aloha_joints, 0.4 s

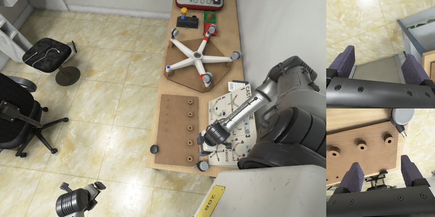R joints -3 69 -73 127 14 -44 -138, 126 -274 162, 8 26 -96, -59 79 16, 74. L joints 7 26 -31 101 26 -94 33, 393 217 167, 0 0 -100, 0 -100 0, 94. Torso joints 626. Base. Head -52 66. Camera 197 -47 952, 25 -32 -91, -79 -62 0
[0.129, 0.449, -0.541, 1.769, 0.451, -1.638, 0.573, 1.00, -0.049, 1.203, -1.277, 2.211, 0.238, -0.762, -2.416, 0.79, 0.626, 0.000, 0.000, 0.000, -0.907, 1.152]

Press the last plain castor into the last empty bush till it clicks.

[0.129, 0.449, -0.541, 1.770, 0.452, -1.639, 0.573, 1.00, -0.031, 1.073, -1.506, 2.119, -0.204, -0.847, -2.333, 0.79, 0.626, 0.000, 0.000, 0.000, -0.907, 1.152]
